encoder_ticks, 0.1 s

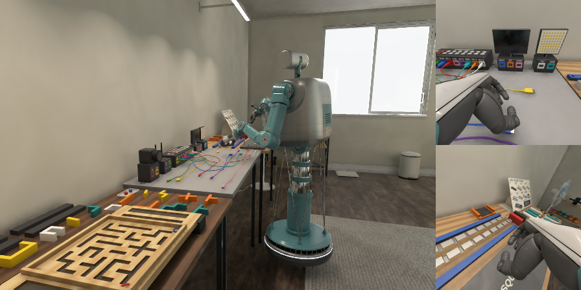R joints 32 24 -24 116 2 -98 82, 541 -235 188, 33 27 -90, 64 -77 0, 9, tips 18 30 106, 18 64 108, 6 43 74. L joints 4 19 -19 115 -4 -66 87, 482 187 62, 38 -49 -79, -70 -70 10, 9, tips 18 -30 107, 17 -64 108, 6 -43 74. Torso joints 350. Base. Camera -670 1859 436, 59 -79 -18, -80 -59 0
2414,2317,1780,3362,2073,929,2983,9,18,30,106,18,64,108,6,43,74,2099,2265,1827,3362,2001,1296,3043,9,18,-30,107,17,-64,108,6,-43,74,350,0,0,2048

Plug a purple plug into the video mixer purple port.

2414,2317,1780,3362,2073,929,2983,9,18,30,106,18,64,108,6,43,74,2098,2279,1783,3358,2022,1358,2993,9,18,-30,107,18,-65,108,6,-43,74,350,0,0,2048
